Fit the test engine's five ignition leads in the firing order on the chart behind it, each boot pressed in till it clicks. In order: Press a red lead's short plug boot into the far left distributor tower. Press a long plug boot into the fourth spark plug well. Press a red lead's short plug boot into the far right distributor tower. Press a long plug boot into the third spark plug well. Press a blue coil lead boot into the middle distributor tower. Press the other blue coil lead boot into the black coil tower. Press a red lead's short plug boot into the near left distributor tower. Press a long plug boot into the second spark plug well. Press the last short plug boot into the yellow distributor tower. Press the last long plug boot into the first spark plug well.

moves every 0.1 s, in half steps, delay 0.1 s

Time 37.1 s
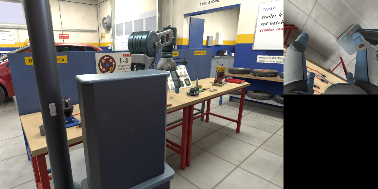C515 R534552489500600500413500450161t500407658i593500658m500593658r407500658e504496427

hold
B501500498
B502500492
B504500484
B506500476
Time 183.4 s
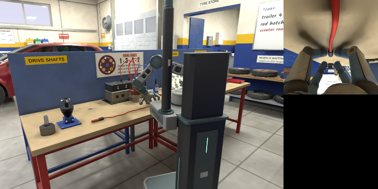C515 R530616624558567546493448585034t500474658i526500657m500527657r473500658e528524569

Rt500504500i497500501m500496500r505500500
Rt500499500i502500501m500496500r504500500
Rt500501500i501500501m500499500r501500500
R502504502t500514493i481500490m500481490r519500489
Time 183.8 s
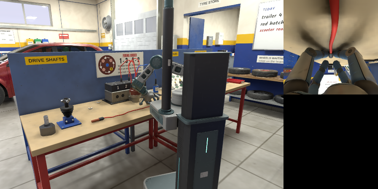C515 R530617624557568546493448585026t500477657i524500657m500522657r479500658e528524569

Rt500526485i464500477m500465476r536500475
Rt500531479i457500466m500460467r541500466
Rt500524485i464500475m500476482r524500482
R500498500t500518490i471500482m500484489r516500489
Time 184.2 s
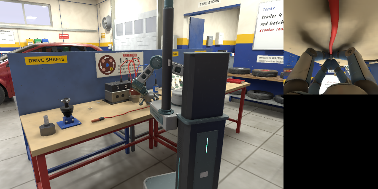C515 R530617624557568546493448585008t500483655i520500655m500509650r493500650e528524570

R500490500t500512494i479500489m500491495r508500495
R500480500m500491495
R502470500t500513493i478500488m500490494r510500494
R500462500m500489493
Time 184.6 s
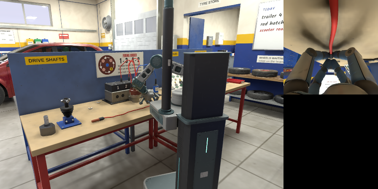C515 R530615624557568546493448585010t500482655i521500656m500510651r492500651e529523569

R500456500i477500487
R500454500
R500470500
hold
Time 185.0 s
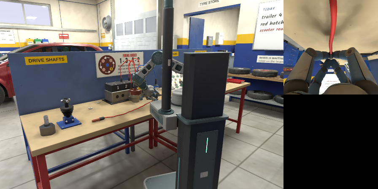C515 R530606624557568546493448585010t500482655i521500656m500510651r492500651e531517569

hold
R500500500
R500498500498500502500
R499492506494500510500
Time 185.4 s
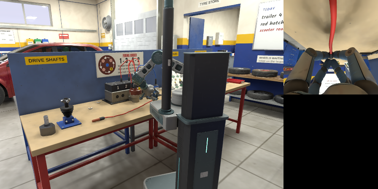C515 R530605624557568546493448585010t500482655i521500656m500510651r492500651e531516569

R497482515486500522500
R493470530479500533500e578456517
R487460544475500543500t500515492i475500485m500486491r513500491
R479454552470502550500t500519489i470500480m500482487r518500487
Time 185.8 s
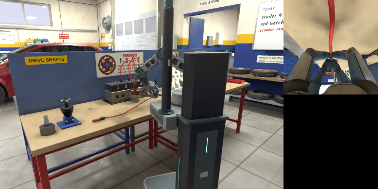C515 R528601628544582537502458591010t500482655i521500656m500510651r492500651e540510571

R474450557467502553500t500522486i465500476m500477483r522500483
R470448556467504555500t500525484i461500471m500473479r526500479
R465446553468506557500t500528481i458500466m500470474r529500474
R462448548469506554500t500530479i454500461m500467470r532500470
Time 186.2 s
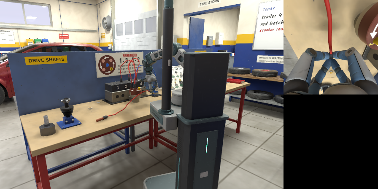C515 R521591638511598516516482597008t500483655i520500656m500510651r493500650e559503578

R463452543469508552500
R459454538467510553500e543506593
R457458534465512553500
R451466527465516553500
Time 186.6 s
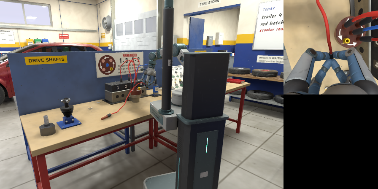C515 R512581647474597495523511597007t500484654i520500656m500510651r494500650e570505593

R451474521464518551500
R456484516469518544500
R462496515473516537500
R472506512479514527500
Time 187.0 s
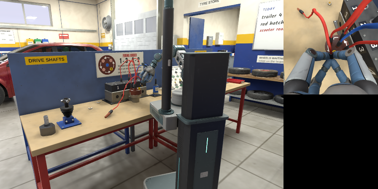C515 R501576651444580481527540588007t500484654i520500656m500510651r494500650e571507610

R482510510486510518500
R491508506492506510500
Rt500527481i456500463m500468472r530500473
R500500498498500502500t500523485i461500471m500474479r524500480
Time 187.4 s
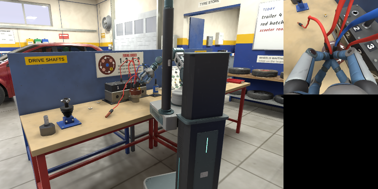C515 R498577653434572478527550582007t500484654i520500656m500510651r494500650e571512615

Rt500518490i468500479m500480486r518500487
Rt500513493i475500485m500487492r511500493
Rt500511495i478500488m500490494r509500495
R500500500t500512494i477500487m500489493
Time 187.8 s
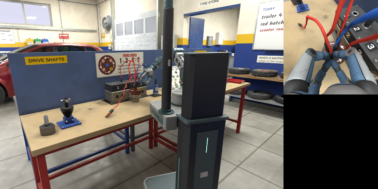C515 R498577653433571477527551582008t500483654i521500656m500510651r493500651e571512616

R500502500498502502500
R500506500495502505500
R500506498493504506500
R500506500493504506500
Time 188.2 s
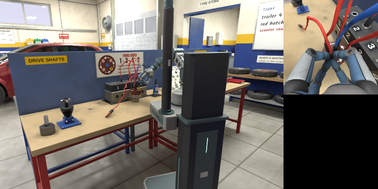C515 R498578652432569477526553580009t500483655i521500656m500511652r492500651e572513616

R500506498
R500508500
R500510498
R500510498
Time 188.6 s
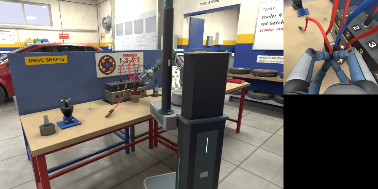C515 R498579652430567476527555579009t500483655i521500656m500511652r492500651e572514617

R500512500
R500512502
R500512500
R500514500t500516491i472500483m500483489r515500489
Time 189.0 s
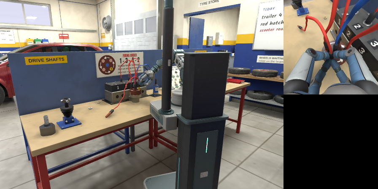C515 R498581652430567476526555579009t500483655i521500656m500511652r492500651e572515617

R500514500t500519488i467500478m500479485r520500485
R500514502t500522486i463500474m500475481r524500481
R500518502t500525483i459500468m500471476r527500476
R500520502t500527481i455500463m500467471r530500472e502514500
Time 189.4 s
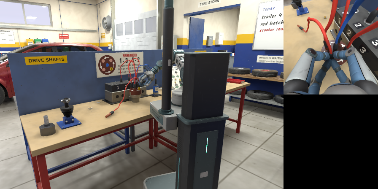C515 R498583652429567476526555579007t500484654i521500656m500510651r493500650e572516617

R500522500t500528480i454500461m500466469r531500470
R500522500r531500471
R500526500
R500530500
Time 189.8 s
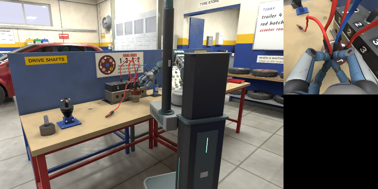C515 R497584652429566477525555579006t500485653i521500655m500510651r494500649e573518618

R500534500
R498502502500500500500
R500502502497500497500
hold
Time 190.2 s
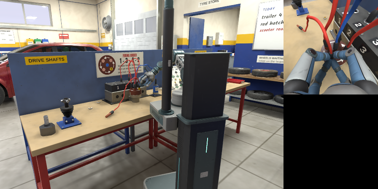C515 R497584652428565476524556579006t500485653i521500655m500510651r494500649e573518618

hold
hold
hold
R500502500t500523485i459500469m500470475r527500477
R500500500t500510494i481500489m500486491r512500491
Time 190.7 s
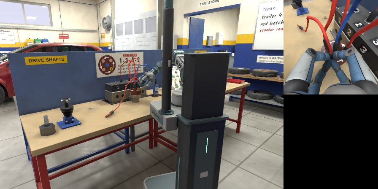C515 R497584652429566476525556579006t500485653i521500655m500510651r494500649e573517618

R500498500t500499500i501500500m500501500r499500500
R500498500502500498500t500498500i502500500m500502500r498500500
R498496500503500495500
R498494498503500493500
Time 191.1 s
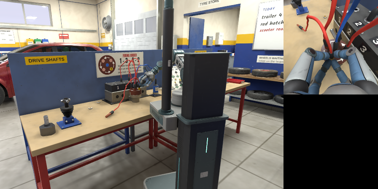C515 R498584652430567476526555579012t500483653i524500656m500513652r491500651e573517617

R498494500
R498494500
Ri498500499
hold
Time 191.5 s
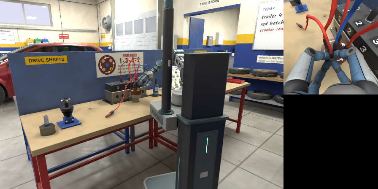C515 R498584652432569477528554580012t500483653i524500656m500514652r491500650e572515617

hold
R500494500
R502492502i497500498
R507488503
R513488503500500498500i498500499
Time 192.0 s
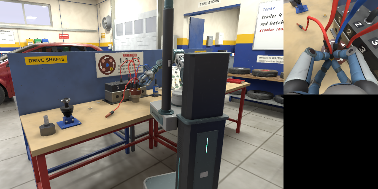C515 R498582652432569477527554580012t500483653i523500655m500514652r491500650e572515616

R518484506i500500501m500501500r497500500
R524478505t500490503i507500502m500512503r485500504
R535476490t500487503i509500502m500515504r481500505
R542474468502496502500t500488503i509500501m500515504r483500505
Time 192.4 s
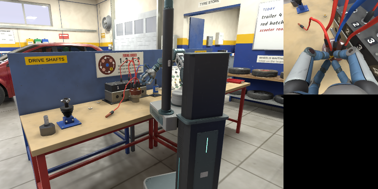C515 R502578653432570477528553580022t500478655i525500656m500519653r483500652e574514616

R533474435510484508500t500493502i506500501r489500504
R516480406518470514500i503500501m500506502r494500502e534470443
R492484393524458517500t500498501e520480442
R477488397527452521500r498500501e504486452
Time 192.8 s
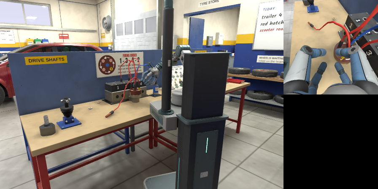C515 R508574638431567473512547588044t500469657i532500657m500531657r469500657e581507607

R460494403530450522500
R450496407530450522500
R442498408527448521500
R435502412527448521500
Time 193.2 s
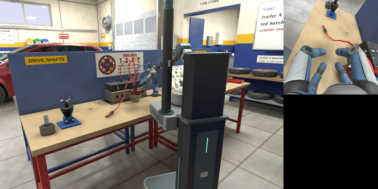C515 R499572617432563463473525593045t500468658i533500657m500532657r468500658e580504598

R428508416527448521500
R424510417527450521500e444516488
R421514422529448518500e435524492
R417520424529448518500
